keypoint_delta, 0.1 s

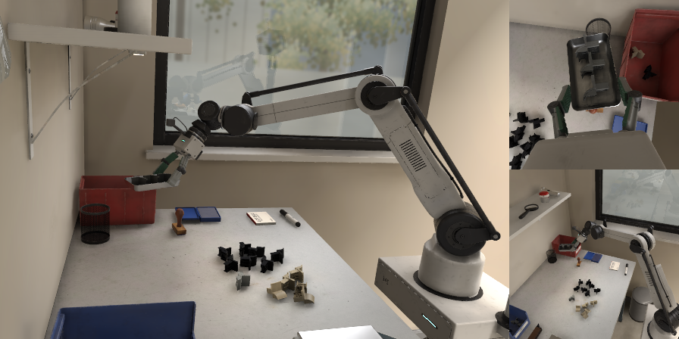R -246 406 1356, -51 77 -39, -59 1 80, 88. Camera 583, 2 25 97, 100 -8 0

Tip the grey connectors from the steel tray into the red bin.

R482501549467501521503499523
